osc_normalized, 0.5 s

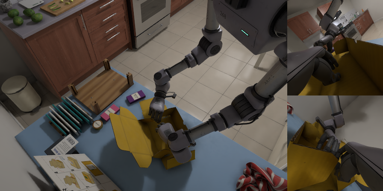R 356 -36 47, 43 44 -79, 33 74 59, 0, tips 12 47 104, 21 48 106, 5 45 64, -12 43 57, -28 40 52. L 324 21 23, 1 -42 -91, -4 91 -42, 18, tips 15 -31 123, 22 -65 125, 5 -64 125, -12 -65 122, -32 -66 110. Base. Camera 548 478 963, -16 -61 -78, -94 32 -6

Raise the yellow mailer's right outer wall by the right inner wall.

[-0.170, -0.324, 0.254, -0.191, 0.327, 0.258, 1.00, -0.021, -0.104, 0.066, 0.009, 0.098, 0.076, 0.000, 0.006, 0.042, -0.001, -0.013, 0.051, 0.006, -0.013, 0.038, 0.000, 0.000, 0.000, 0.000, 0.000, 0.000, 0.02, 0.000, 0.000, 0.000, 0.000, 0.000, 0.000, 0.000, 0.000, 0.000, 0.000, 0.000, 0.000, 0.000, 0.000, 0.000, 0.000, 0.000, 0.000]
